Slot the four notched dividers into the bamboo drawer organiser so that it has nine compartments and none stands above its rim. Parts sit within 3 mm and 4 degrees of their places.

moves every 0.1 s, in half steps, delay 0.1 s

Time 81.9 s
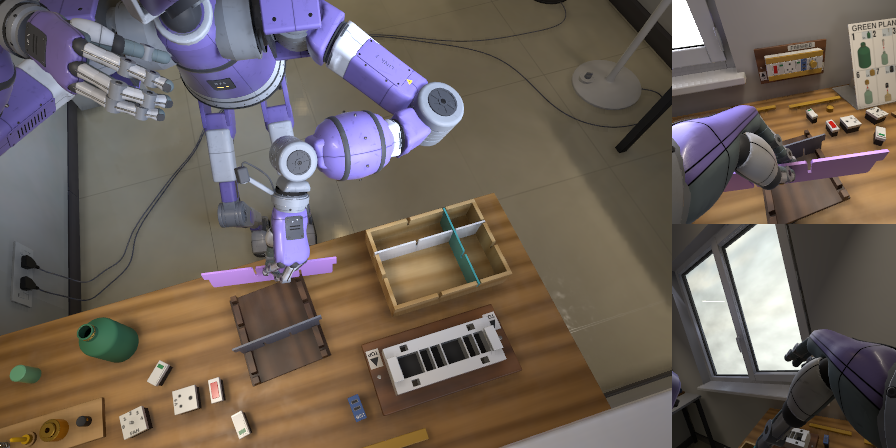C563 R443587343585553508532461414096t515488623i521606624m504606625r487607622e343625342 L461685317457589483466501594001t514464625i523451625m506446625r490458559e539657385

L628500517
L628500517500502500500t503491498m500503499
L628500514499504499500
L628500514
L629498516497502500500
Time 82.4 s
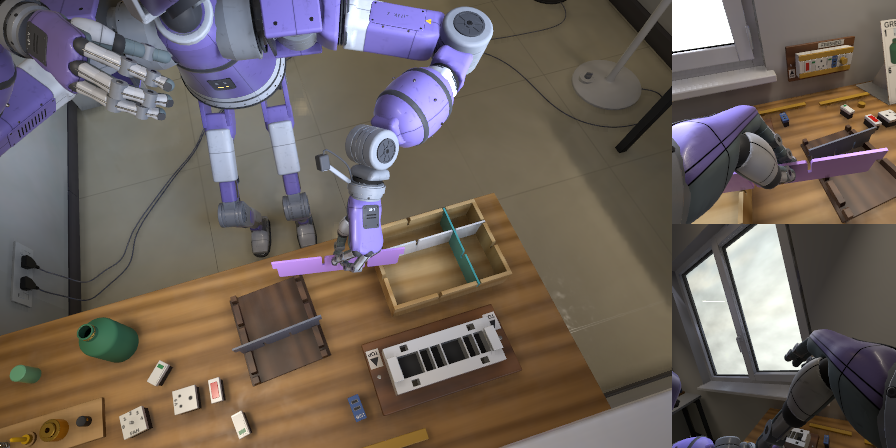C563 R443587343585553508532461414096t515488623i521606624m504606625r487607622e343625342 L495685322458589484469502595000t514463625i523450625m506446625r490458559e552640414

L629498516497502500500
L627500515499502499500
L621502515499504499500
L608506513
L589512512499502499500
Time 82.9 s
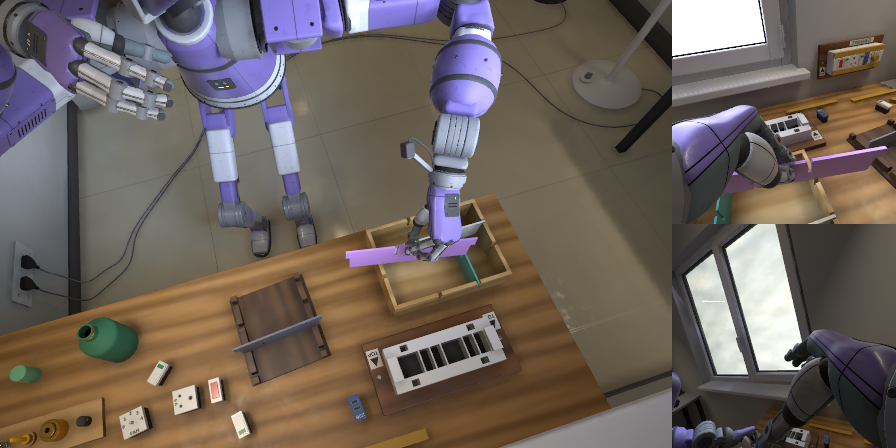C563 R443587343585553508532461414096t515488623i521606624m504606625r487607622e343625342 L529685326458589483471504596000t514463625i524450626m506446625r490458559e552629430

L562522509
L537526505
L513524502
L503518500
L497510500
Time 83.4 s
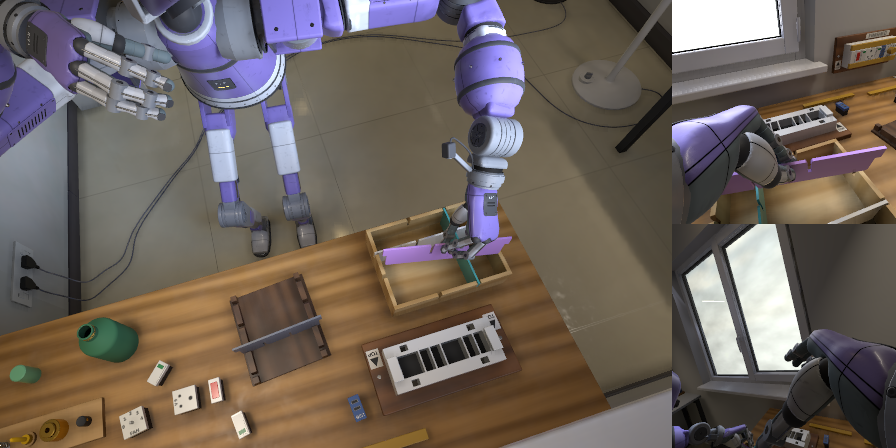C563 R443587343585553508532461414096t515488623i521606624m504606625r487607622e343625342 L544690328458589483472505596000t514463625i524450626m506446625r490458559e552629431

hold
L500500500
hold
hold
hold
L499500501503496500500
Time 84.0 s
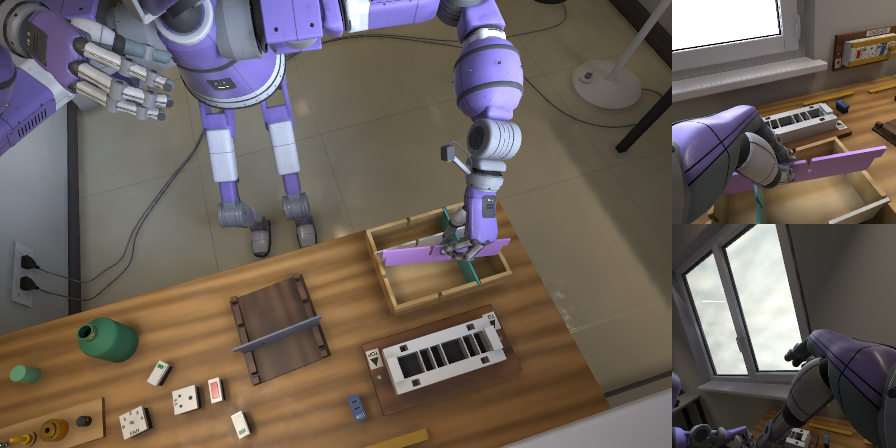C563 R443587343585553508532461414096t515488623i521606624m504606625r487607622e343625342 L544692328458589483472505596000t514463625i524450626m506446625r490458559e552629430

L499502499507492499500
L499502499509488498500
L499502499509488498500
L501502499510488499500
L501502499510488499500
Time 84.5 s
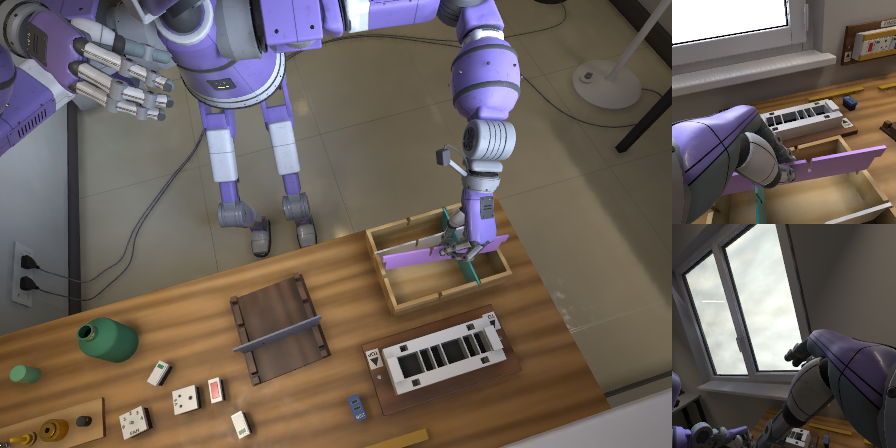C563 R443587343585553508532461414096t515488623i521606624m504606625r487607622e343625342 L544692328460591485465500594000t514463625i524450626m506446625r490458559e552629430

L500502500509488498500
L499504499507490499500
L500504497506494500500
L500506500
L501508501
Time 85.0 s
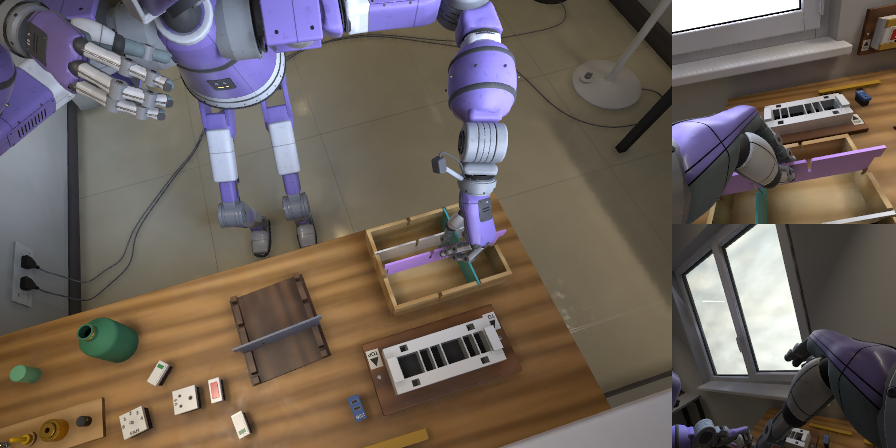C563 R443587343585553508532461414096t515488623i521606624m504606625r487607622e343625342 L544693327462592489456493590000t514463625i524450626m506446625r490458559e552630428

L501512501
L500512500
L500510500
L500510500
L500510500
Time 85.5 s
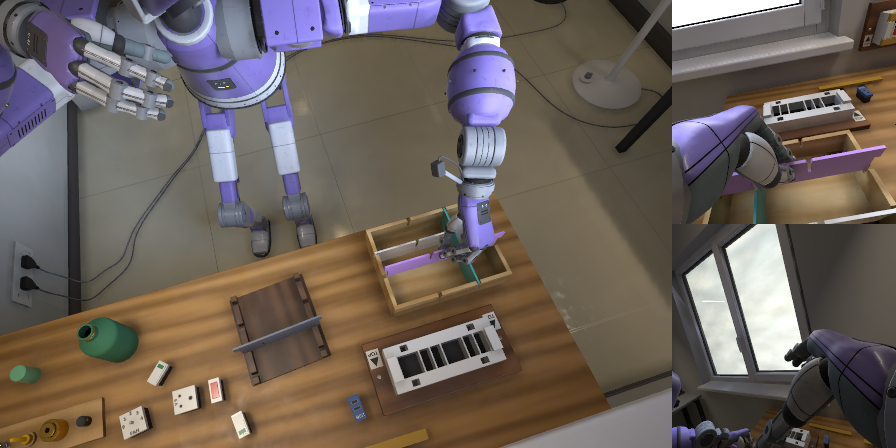C563 R443587343585553508532461414096t515488623i521606624m504606625r487607622e343625342 L544696328462592489456493590000t514463625i524450626m506446625r490458559e552631428

L500512500
L500512500
L500512500
L500512500
L500510500
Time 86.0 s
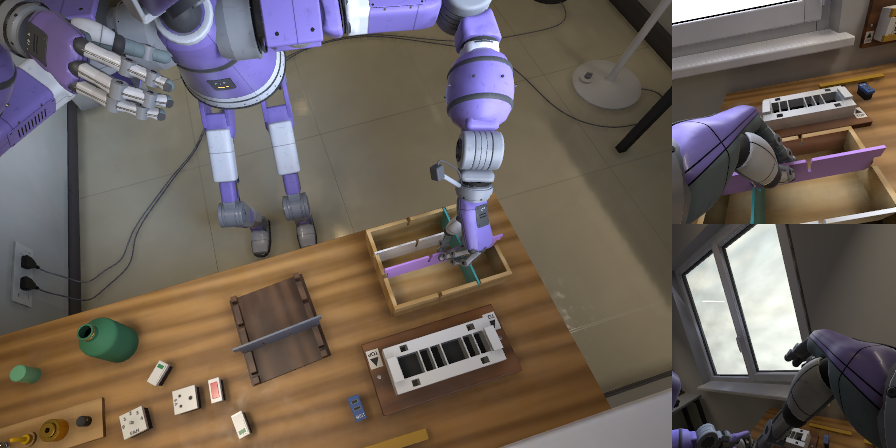C563 R443587343585553508532461414096t515488623i521606624m504606625r487607622e343625342 L544699327462592489456493590000t514463625i524450626m506446625r490458559e552632427

L500510500
L500512500
L500512500
L500510500
L500510500
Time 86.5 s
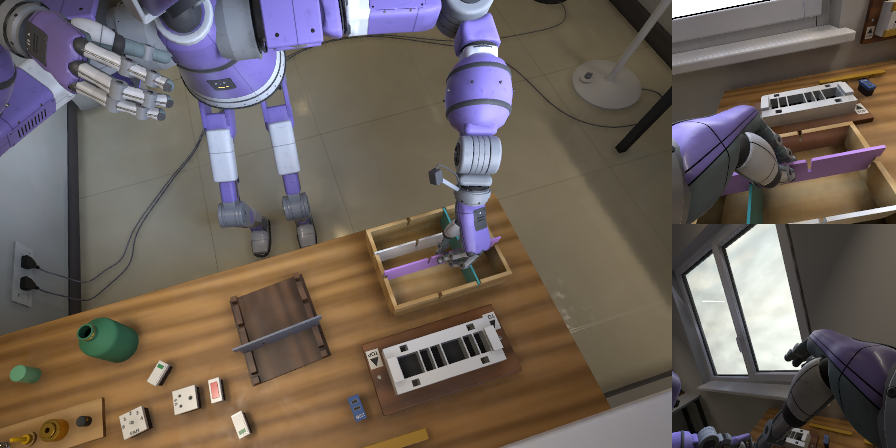C563 R443587343585553508532461414096t515488623i521606624m504606625r487607622e343625342 L544702327462592489456493590000t515463625i524450626m506446625r490458559e552633426

L500510500
L500512500
L500512500
L500512500
L500512500
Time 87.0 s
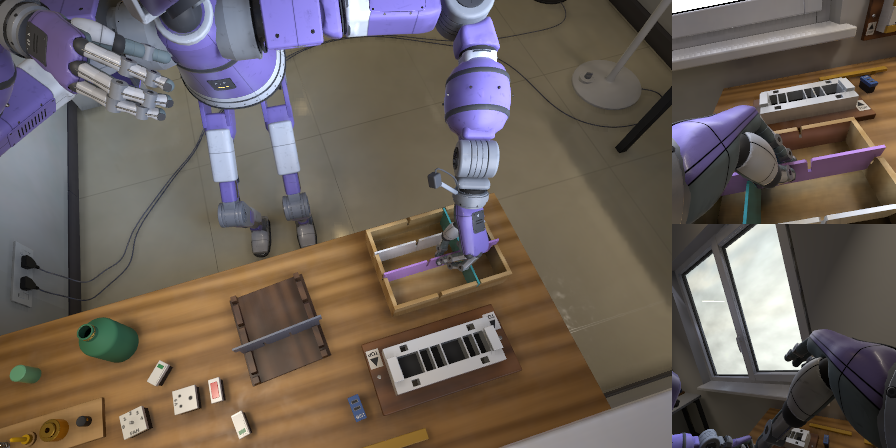C563 R443587343585553508532461414096t515488623i521606624m504606625r487607622e343625342 L544705327462592489456493590000t515463625i524450626m506446625r490458559e552634425

L500510500
L500510500
L500510500
L500512500
L500510500
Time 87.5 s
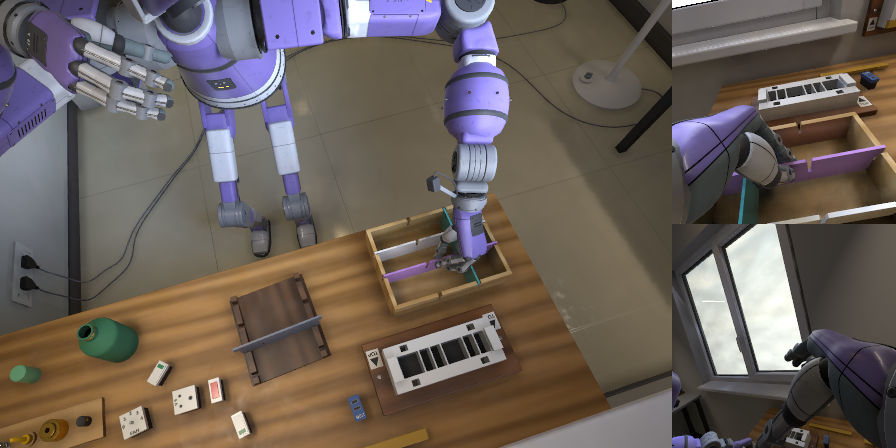C563 R443587343585553508532461414096t515488623i521606624m504606625r487607622e343625342 L544708327462592489456493590000t515463625i524450626m506446625r490458559e552635424

L500506500
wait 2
Lt502494498m500502499
Lt501498500m500501500
Lt500501500i500499500m500499500
Lt500501500i500498501m500498500
Lt500501500i500496501m500497500
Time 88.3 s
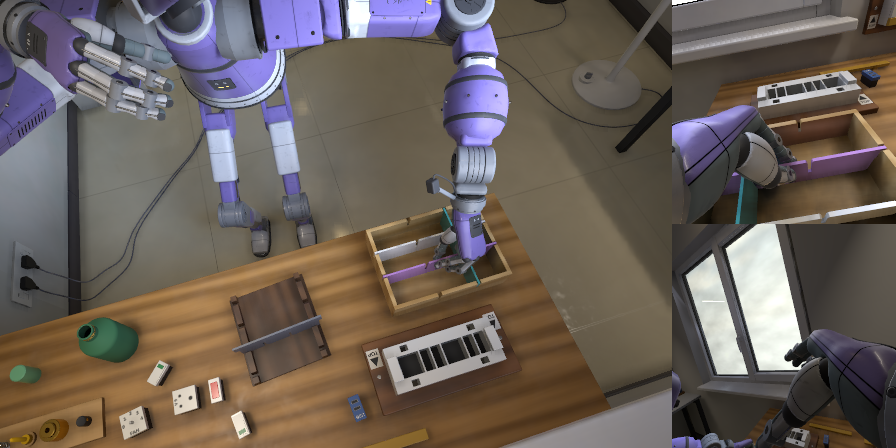C563 R443587343585553508532461414096t515488623i521606624m504606625r487607622e343625342 L544710327462592489456493590002t514465626i523450625m506446625r490458559e552636424

Lt500502500i501493502m500497500
Lt501505499i501491501m500494500r500500501
Lt501509499i500484500m500489501r500501504
Lt501511499i500484499m500486501r500501505
Lt500507500m500491500r500501504
